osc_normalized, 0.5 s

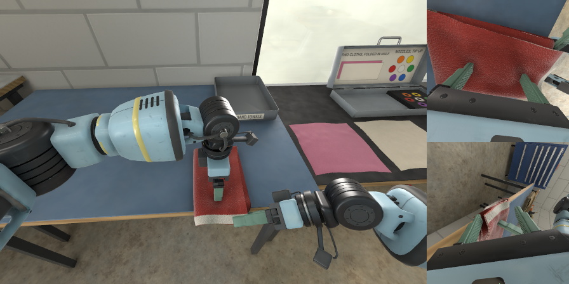R 368 -90 835, 11 86 -50, -39 50 77, 70. L 485 -33 828, 0 0 -100, -100 1 0, 100. Base. Head -4 45. Camera 217 -6 1244, 71 -5 -71, -7 -100 0

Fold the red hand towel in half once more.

[0.024, 0.041, 0.011, 0.051, 0.108, -0.053, -0.16, 0.000, 0.000, 0.000, 0.000, 0.000, 0.000, -0.82, 0.000, 0.000, 0.000, 0.000, 0.000]
